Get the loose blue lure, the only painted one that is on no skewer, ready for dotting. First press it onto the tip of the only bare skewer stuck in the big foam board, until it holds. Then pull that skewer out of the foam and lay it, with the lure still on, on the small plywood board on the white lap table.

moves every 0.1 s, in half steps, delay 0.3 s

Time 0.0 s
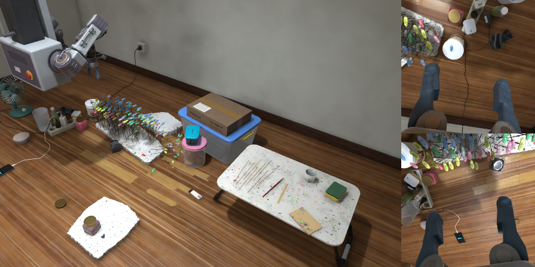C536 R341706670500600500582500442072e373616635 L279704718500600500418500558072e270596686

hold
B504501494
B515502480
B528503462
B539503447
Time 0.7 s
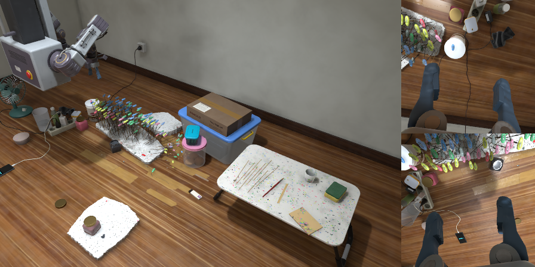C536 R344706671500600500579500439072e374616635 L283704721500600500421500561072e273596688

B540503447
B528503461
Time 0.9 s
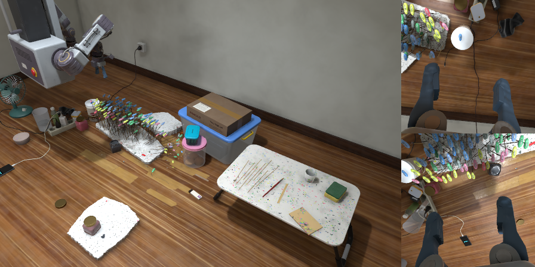C536 R355706675500600500574500433072e380616636 L298704730500600500426500567072e283596696

B514502480
hold
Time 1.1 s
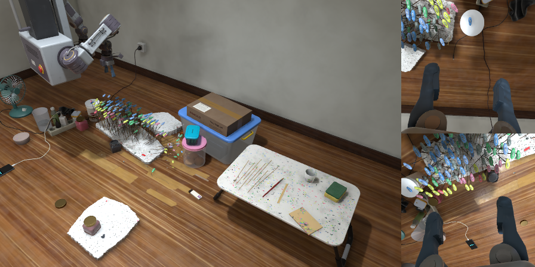C536 R366706679500600500568500426072e388616636 L315703738500600500432500574072e297596706

hold
hold
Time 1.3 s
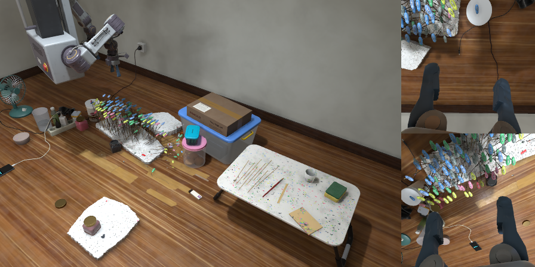C536 R373705680500600500564500423072e393616636 L325703742500600500436500577072e306596711

hold
hold
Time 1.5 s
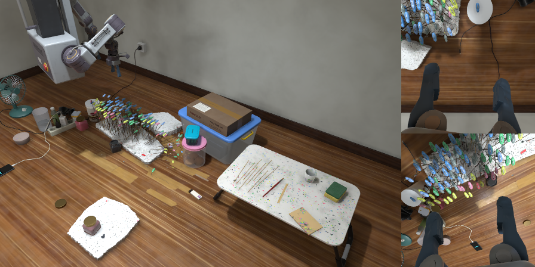C536 R372706679500600500564500423072e394616636 L324704742500600500436500577072e308596712

hold
hold
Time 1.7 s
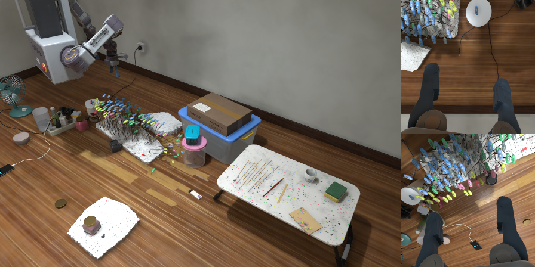C536 R372706679500600500564500423072e393616636 L323704741500600500436500577072e307596712

L490522493500496500491
L485546491500492500473
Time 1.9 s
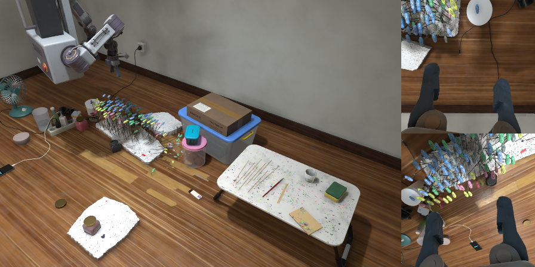C536 R372706679500600500564500423072e393616636 L324704741500600500436500577072e307596712

L476578484500486500500
L471598482500482500461
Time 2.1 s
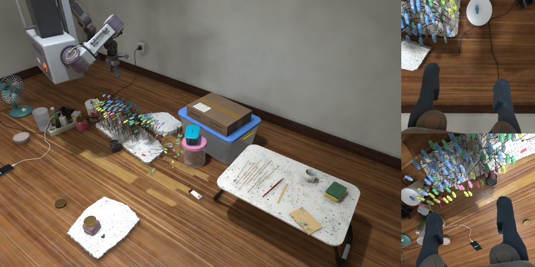C536 R372706679500600500564500423072e393616636 L324704741500600500436500577072e307596712

L464612478500478500500
L462616478500478500471
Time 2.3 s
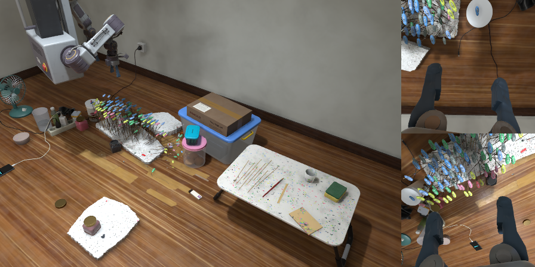C536 R372706679500600500564500423072e393616636 L322709740500600500434500575063e308598714

L462616478500478500500
L463616476501478498500
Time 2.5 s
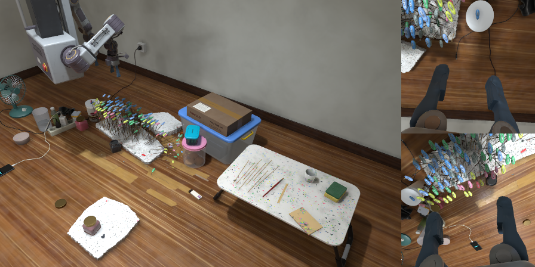C536 R372706679500600500564500423072e393616636 L320718739500600500430500571045e311603719

L463616476501478498500
L463616476503478499500
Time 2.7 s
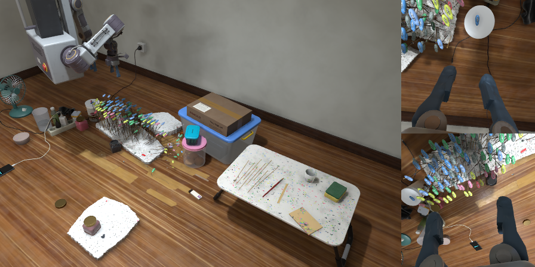C536 R372706679500600500564500423072e393616636 L316728737500600499425500566027e313611725

L462616478502478501500
L466612479500480500500
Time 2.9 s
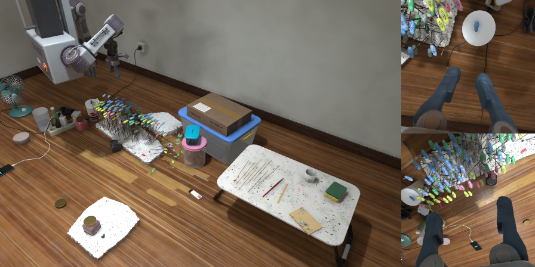C536 R372706679500600500564500423072e393616636 L313739735500600499421500561021e314620730

L473604483500484500500
L481594489501488498500
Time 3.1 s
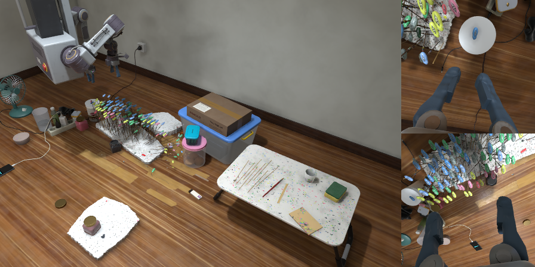C536 R372706679500600500564500423072e393616636 L310749733500600500417500556021e315630734

L490586493
L495578497
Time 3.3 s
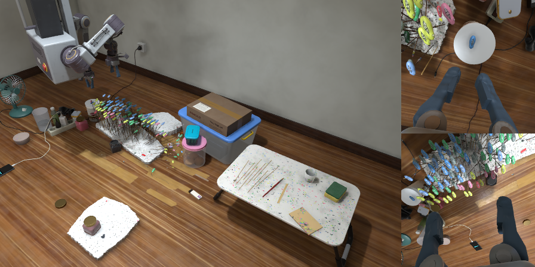C536 R372706679500600500564500423072e393616636 L307759731500600500413500550021e315641737

L498564499500500500500
L500546500
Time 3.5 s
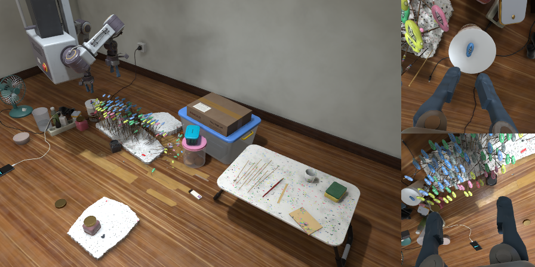C536 R372706679500600500564500423072e393616636 L305770730500600500412500547021e314654737

L500524500
L500510500
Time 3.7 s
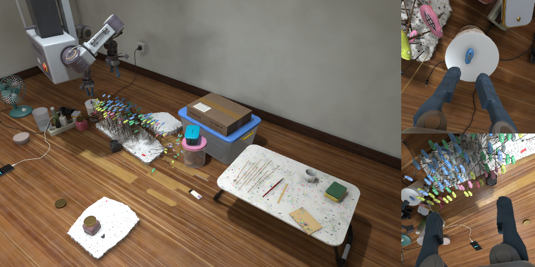C536 R372706679500600500564500423072e393616636 L305776730500600500412500547021e314661736

hold
hold
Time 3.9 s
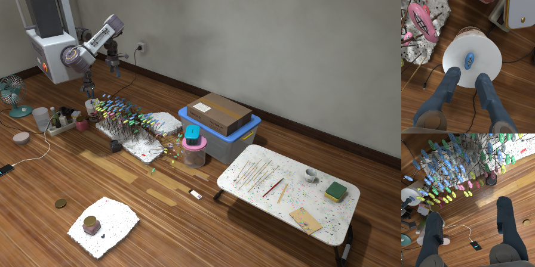C536 R372706679500600500564500423072e393616636 L305779730500600500412500547021e314663736

hold
L500502500
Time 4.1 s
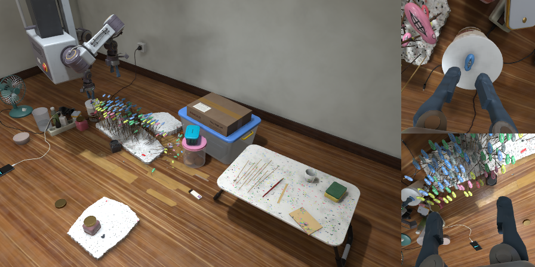C536 R372706679500600500564500423072e393616636 L305779730500600500412500547021e313664735

L500506500
L500510500
L500512500
L500512500
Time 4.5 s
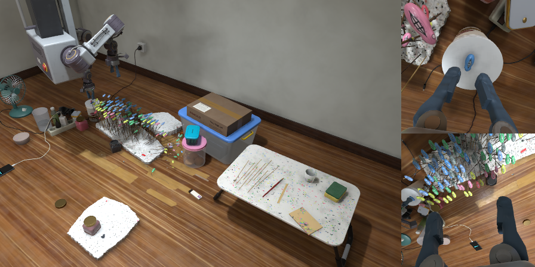C536 R372706679500600500564500423072e393616636 L305779730500600500412500547021e313664735

L500512500
L500514500
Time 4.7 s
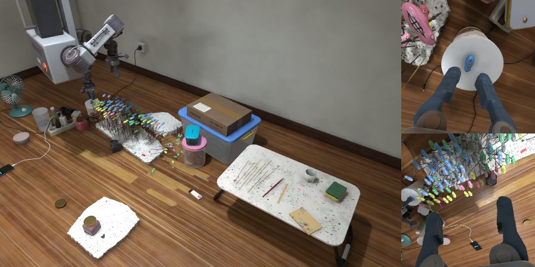C536 R372706679500600500564500423072e393616636 L305780730500600500412500547021e313665735

L500514500
L500514500
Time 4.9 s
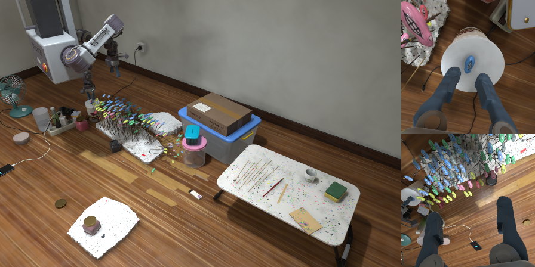C536 R372706679500600500564500423072e393616636 L305781730500600500412500547021e313666735

L500512500
L502512501
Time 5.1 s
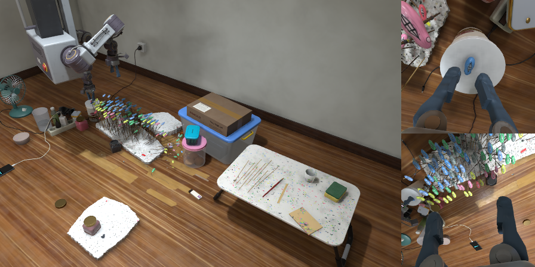C536 R372706679500600500564500423072e393616636 L305783730500600500412500547021e313668734

L502514501
L500514500
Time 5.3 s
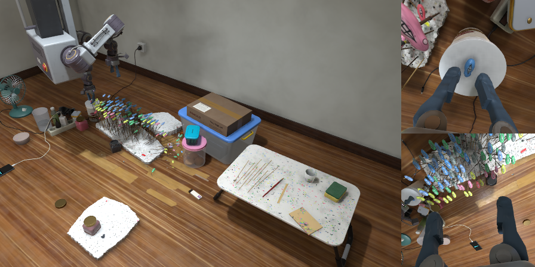C536 R372706679500600500564500423072e393616636 L305784730500600500412500547021e313668734

L500514500
L500512500
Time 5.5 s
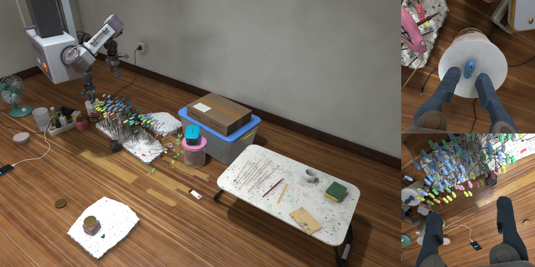C536 R372706679500600500564500423072e393616636 L305785730500600500412500547021e313670734

L498510499
L500506500
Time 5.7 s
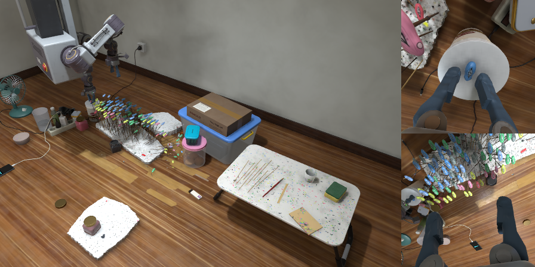C536 R372706679500600500564500423072e393616636 L305786730500600500412500547021e313670733

L500506500
L500506500
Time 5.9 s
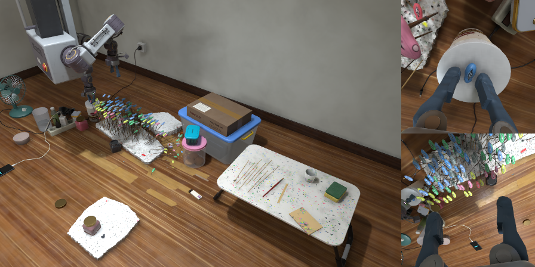C536 R372706679500600500564500423072e393616636 L305787730500600500412500547021e313672733

L500506500
L500500500
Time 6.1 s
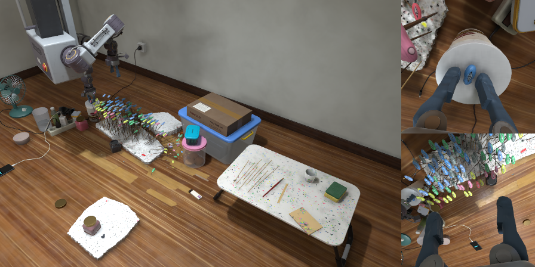C536 R372706679500600500564500423072e393616636 L305788730500600500412500547021e312672733

hold
hold
